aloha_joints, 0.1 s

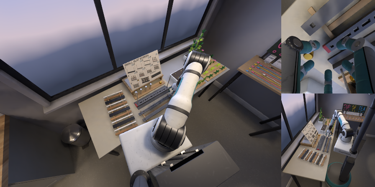R joints 51 64 88 18 26 -76, 444 -423 79, 13 5 -99, 98 14 14, 64, tips 0 -40 146, 38 -12 147, 23 32 147, -23 33 147, -38 -12 146. Torso joints 861. Base. Camera 6 155 1015, 50 -22 -83, -41 -91 0
[0.892, 1.116, 1.540, 0.312, 0.454, -1.320, 0.41, 0.000, -0.040, 0.146, 0.038, -0.012, 0.147, 0.023, 0.032, 0.147, -0.023, 0.033, 0.147, -0.038, -0.012, 0.146, 0.861, 0.000, 0.000, 0.000]

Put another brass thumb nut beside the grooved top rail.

[0.816, 1.079, 1.632, 0.320, 0.382, -1.242, 0.41, 0.000, -0.039, 0.146, 0.039, -0.012, 0.147, 0.023, 0.032, 0.147, -0.023, 0.033, 0.147, -0.039, -0.012, 0.146, 0.861, 0.000, 0.000, 0.000]
